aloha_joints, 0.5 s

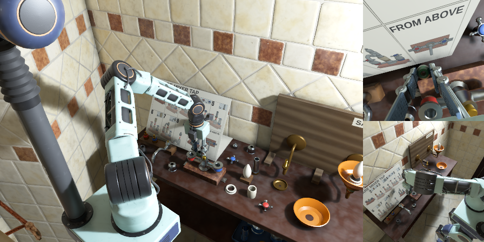R joints -55 68 -52 99 -108 -47 -38, 533 156 43, 8 0 -100, 12 -99 0, 30. Torso joints 412. Camera -255 -458 991, 59 53 -61, 64 -77 -6
[-0.952, 1.186, -0.900, 1.726, -1.883, -0.826, -0.660, 0.21, 0.412]

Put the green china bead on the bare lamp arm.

[-0.913, 1.035, -1.050, 1.813, -1.999, -0.940, -0.687, 0.17, 0.412]
